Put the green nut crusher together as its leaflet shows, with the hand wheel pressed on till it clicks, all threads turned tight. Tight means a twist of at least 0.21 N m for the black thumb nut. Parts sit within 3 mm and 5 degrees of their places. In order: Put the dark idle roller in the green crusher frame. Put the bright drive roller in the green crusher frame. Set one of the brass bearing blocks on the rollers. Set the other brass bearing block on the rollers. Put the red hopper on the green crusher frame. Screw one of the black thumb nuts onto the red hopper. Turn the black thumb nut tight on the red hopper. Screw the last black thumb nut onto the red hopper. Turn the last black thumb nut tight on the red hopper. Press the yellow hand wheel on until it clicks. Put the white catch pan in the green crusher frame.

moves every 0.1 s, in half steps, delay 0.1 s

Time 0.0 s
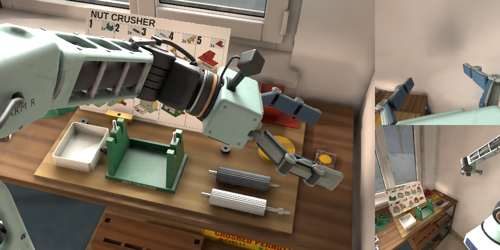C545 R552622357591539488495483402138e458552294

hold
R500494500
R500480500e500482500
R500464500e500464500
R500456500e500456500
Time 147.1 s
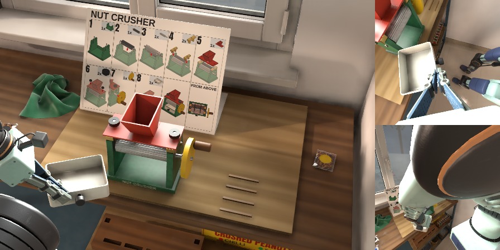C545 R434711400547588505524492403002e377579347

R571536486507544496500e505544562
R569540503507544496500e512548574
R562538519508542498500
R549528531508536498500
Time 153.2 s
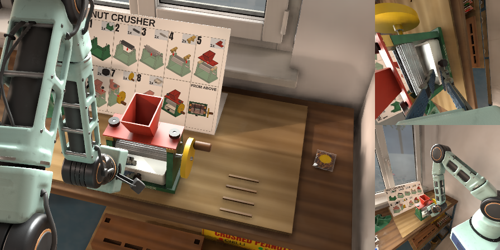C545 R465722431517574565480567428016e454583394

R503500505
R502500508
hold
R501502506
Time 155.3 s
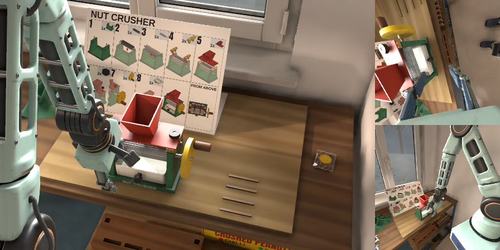C545 R461705415508593535476536410070e451555368

hold
hold
hold
hold
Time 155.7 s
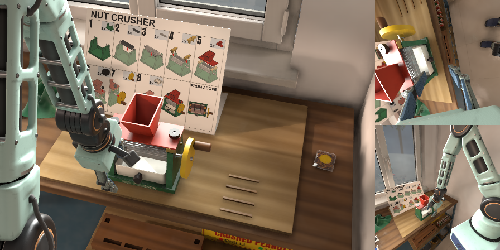C545 R461705415508593535476536410070e451555368

done
